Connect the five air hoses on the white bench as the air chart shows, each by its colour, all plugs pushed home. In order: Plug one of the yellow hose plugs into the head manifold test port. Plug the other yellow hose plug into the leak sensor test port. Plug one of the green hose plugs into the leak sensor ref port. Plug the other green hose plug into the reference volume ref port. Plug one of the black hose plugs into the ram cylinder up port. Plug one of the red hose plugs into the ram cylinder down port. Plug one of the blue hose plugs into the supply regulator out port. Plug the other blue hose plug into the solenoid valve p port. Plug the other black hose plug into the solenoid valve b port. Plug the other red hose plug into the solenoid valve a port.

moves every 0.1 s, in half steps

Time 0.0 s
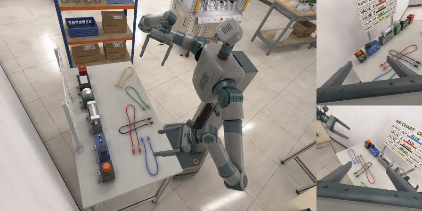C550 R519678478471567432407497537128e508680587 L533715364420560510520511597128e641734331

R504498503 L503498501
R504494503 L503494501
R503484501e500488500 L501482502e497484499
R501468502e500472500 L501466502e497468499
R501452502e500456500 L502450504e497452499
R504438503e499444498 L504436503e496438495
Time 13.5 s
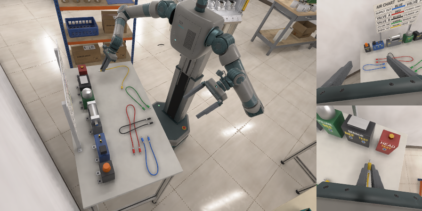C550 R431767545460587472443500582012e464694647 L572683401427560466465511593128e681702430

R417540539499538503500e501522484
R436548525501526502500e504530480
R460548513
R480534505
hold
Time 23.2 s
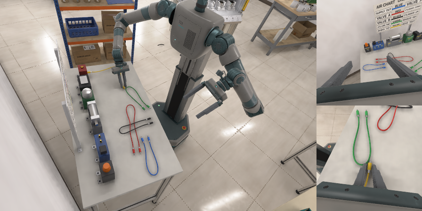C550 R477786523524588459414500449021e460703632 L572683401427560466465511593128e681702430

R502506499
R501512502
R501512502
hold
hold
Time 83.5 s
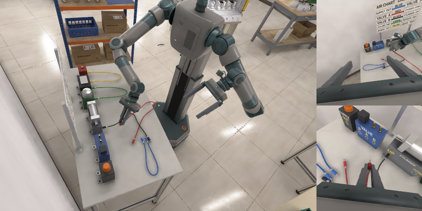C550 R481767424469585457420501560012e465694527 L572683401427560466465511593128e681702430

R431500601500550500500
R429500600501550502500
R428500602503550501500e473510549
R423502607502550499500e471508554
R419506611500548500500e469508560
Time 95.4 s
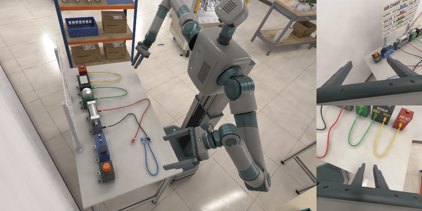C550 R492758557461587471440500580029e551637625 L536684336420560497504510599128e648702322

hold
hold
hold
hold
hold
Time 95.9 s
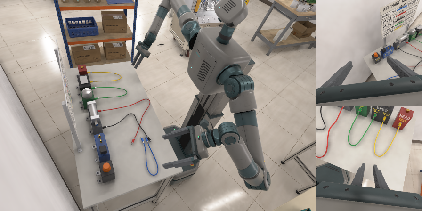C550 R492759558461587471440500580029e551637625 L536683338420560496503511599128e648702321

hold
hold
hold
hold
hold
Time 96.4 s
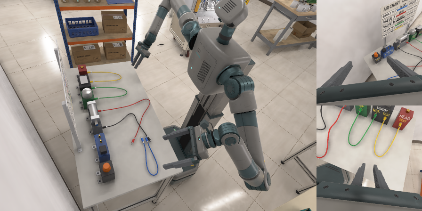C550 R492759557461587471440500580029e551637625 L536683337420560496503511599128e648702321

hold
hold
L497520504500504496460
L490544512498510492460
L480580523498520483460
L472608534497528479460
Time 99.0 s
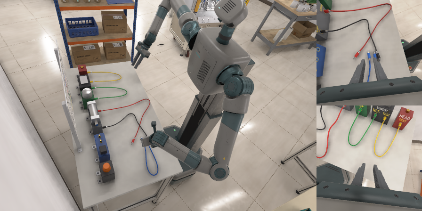C550 R492759557461587471440500580029e551637625 L524772399480588544591500541030e616729342

L501506502
hold
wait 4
L504498498
L505498497
hold
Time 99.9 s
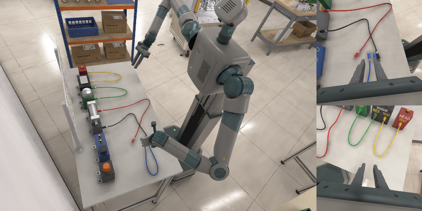C550 R492759557461587471440500580029e551637625 L524772399480588544591500541030e616730342

L504498498
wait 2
L495514512500502500494
L486532522
L479556535e483530542
L476570538
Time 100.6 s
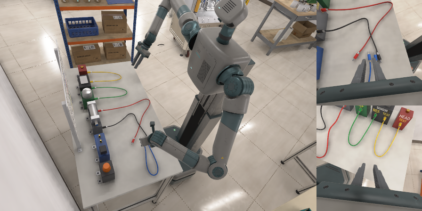C550 R492759557461587471440500580029e551637625 L522776401481588544591500541024e614732345

L484564530
L494544519
L498524505
L501514502501498502487
L502512499
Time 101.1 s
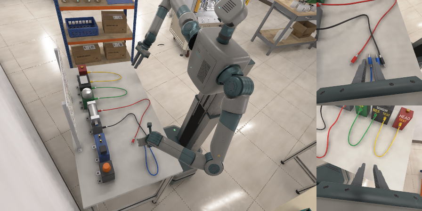C550 R492759557461587471440500580029e551637625 L520786406481588544591500541013e613735350

L502514499
L502516499500500500500
hold
hold
hold
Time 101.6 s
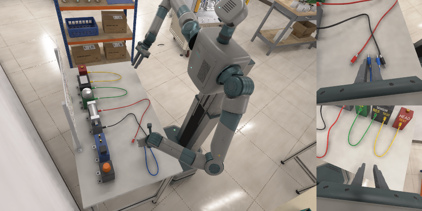C550 R492759557461587471440500580029e551638625 L519787406480587545591500541014e614736350

hold
L504484494497500499493
L503458488497500499493
L498422470500502500494
L495400449
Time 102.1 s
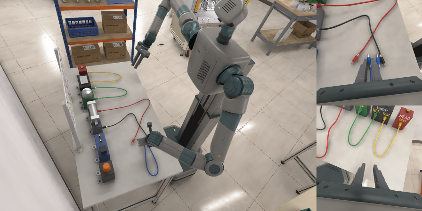C550 R492759557461587471440500580029e551637625 L519782404480588544591500541013e613734348

L492406419502508499500e479454443
L487426393500514500500e479448439
L485454374500518500500e481446443
L482476364500520500500
L481488358500520500500
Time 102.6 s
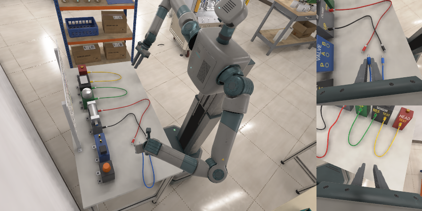C550 R492759557461587471440500580029e551637625 L516769383484587546595500533013e609724336

L481494358500522500500
L481496356500522500500
L483498357498520501500
L483498357498516501500e456458475
L484498363e457462481
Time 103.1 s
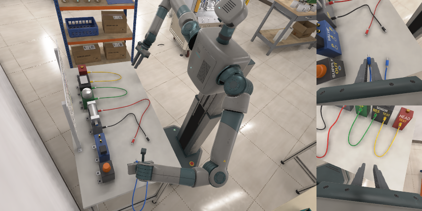C550 R492759557461587471440500580029e551637625 L512768355491587548598500518013e603714329

L483498388498492501500
L485496420498472501500
L487498451498458501500
L488498470498452501500
L486496485500450500500
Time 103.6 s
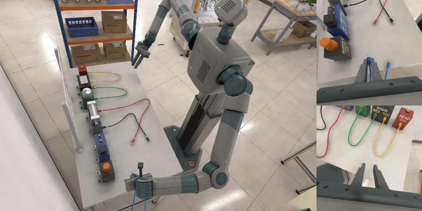C550 R492759557461587471440500580029e551637625 L509768338483587546594500535013e603711326

L484496499500450500500
L484496508501450502500
L486498516501450502500
L488498517501450502500e537528516
L491496518501450502500
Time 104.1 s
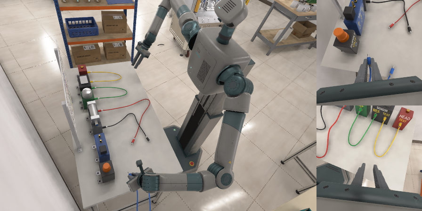C550 R492759557461587471440500580029e551637625 L505768339468587537576500565013e611714328

L493496521500450500500
L493496521500448500500
L491498522500448500500
L493498521501450502500
L493498521501450502500
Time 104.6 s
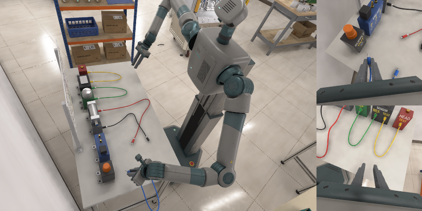C550 R492759557461587471440500580029e551637625 L503768344457587524549500587013e616720332

L493496521501450502500
L494498521500450500500e501540542
L493498521500450500500e493544546
L493500521500450500500
L492500520500448500500
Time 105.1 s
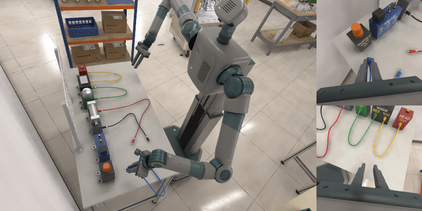C550 R492759557461587471440500580029e551637625 L502767348452587510519500598013e617728339

L492502520500448500500
L492504520500448500500
L490504520498450501500
L488508521498450501500
L483518524500454500500
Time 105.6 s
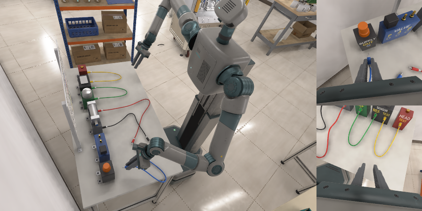C550 R492759557461587471440500580029e551637625 L499769352452587490480500598013e612736351

L477530527500460500500
L476542519500472500500e468518540
L479546508e479504517
L487534500e491498500
hold
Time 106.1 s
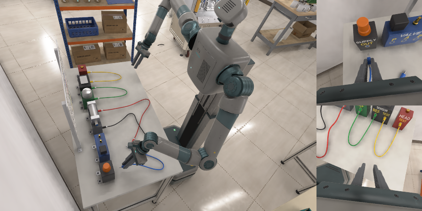C550 R492759557461587471440500580029e551637625 L495776355455587482463500593013e607740358

hold
hold
hold
hold
hold
L488498493
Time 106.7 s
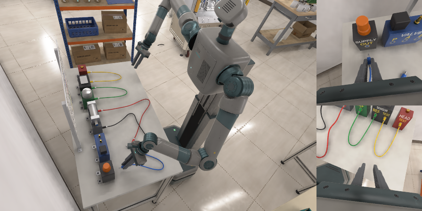C550 R492759557461587471440500580029e551637625 L494777355454587482462500593013e607740358

L471498487
L463498484
L463498484e463484487
L469498486e470480479
L479498488e477478476
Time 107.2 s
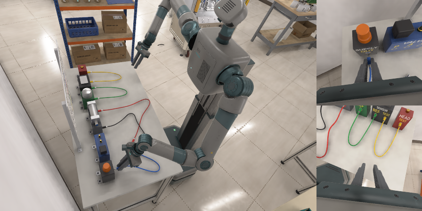C550 R492759557461587471440500580029e551637625 L487777353455587481462500593013e601737356

L484496490e482484482
L488498493e487490491
L491496495e489494496
L494496496499500503500e495498498
hold
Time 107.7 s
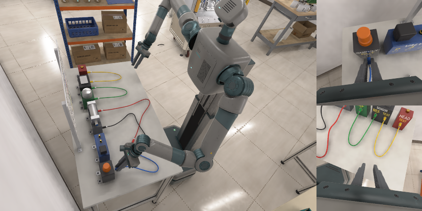C550 R492759557461587471440500580029e551637625 L486777352455587482462500593013e599735354

hold
hold
L488496493
L480496490
L474494488498500505500
L474494488
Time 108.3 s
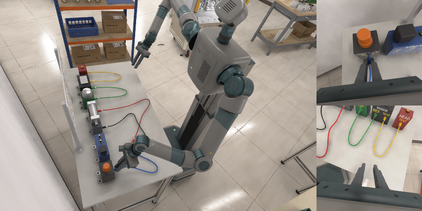C550 R493759557461587471440500580029e551637625 L484777351455588482462500593013e597735354

L474494488
hold
hold
hold
L493496495500500504500
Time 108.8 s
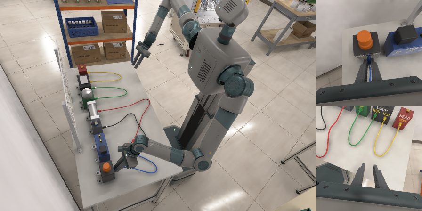C550 R493759557461587471440500580029e551638625 L483777351455588482462500593013e596735354

L499498498499500503500
L504498500
L507498501
hold
hold
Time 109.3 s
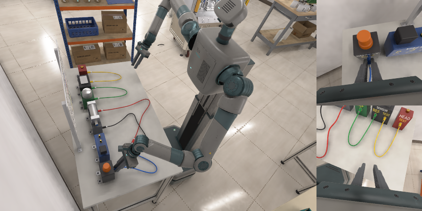C550 R492759557461587471440500580029e551638625 L483777351455587481462500593013e597735354

hold
L505498502500500500517
hold
hold
hold
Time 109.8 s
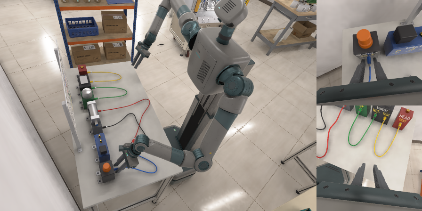C550 R492759557461587471440500580029e551637625 L484777351455587481462500593030e598735354

L504496500
L510480502
L521460506500502500500
L530438512500514500500
L538428519500528500500
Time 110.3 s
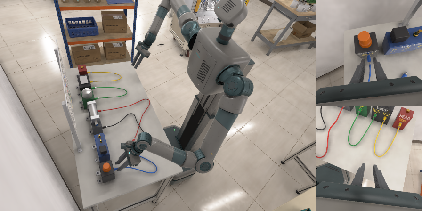C550 R492759557461587471440500580029e551637625 L487771353454587483466501594030e599734352

L540438532502538499500
L540456545502544499500
L536476556502546499500
L534488559501548502500
L532496560501546502500
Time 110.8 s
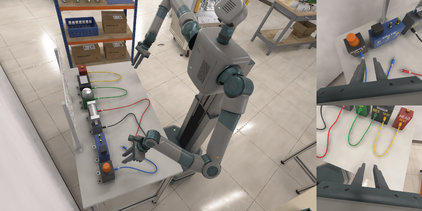C550 R492759557461587471440500580029e551637625 L494764362451587497495501600030e605730344

L531500558503546501500
L529504559502546499500
L527506560502548499500
L528510562500548500500
L527512565500546500500
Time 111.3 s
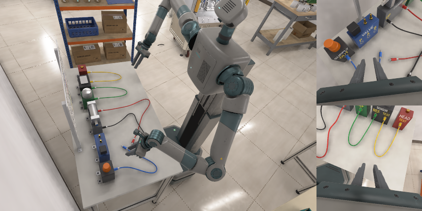C550 R492759557461587471440500580029e551637625 L499765375453587513528500596030e609727340

L523520565501544502500
L517526563503540501500
L506534548502530499500
L497534535502520499500
L494526521
